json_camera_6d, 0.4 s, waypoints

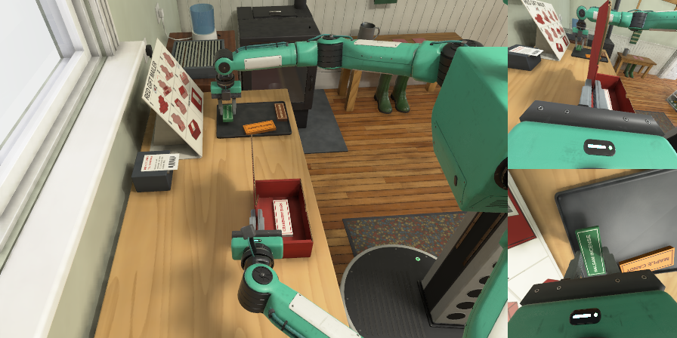R -103 -229 1348, 1 70 71, 100 -5 4, 38. L 7 113 838, -1 -57 82, 100 -3 -1, 5. Base. Camera 836, -1 -71 -70
{"right": {"position": [-0.103, -0.229, 1.348], "rotation": [-0.059, -0.710, 0.702, 0.998, -0.046, 0.038], "gripper": 0.038}, "left": {"position": [0.007, 0.113, 0.838], "rotation": [-0.028, -0.819, -0.573, 1.000, -0.026, -0.011], "gripper": 0.005}, "base": [0.000, 0.000, 0.000]}

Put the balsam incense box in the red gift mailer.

{"right": {"position": [-0.046, -0.193, 1.266], "rotation": [-0.077, -0.707, 0.703, 0.997, -0.061, 0.048], "gripper": 0.029}, "left": {"position": [0.007, 0.114, 0.839], "rotation": [-0.028, -0.818, -0.575, 1.000, -0.026, -0.012], "gripper": 0.000}, "base": [0.000, 0.001, 0.000]}
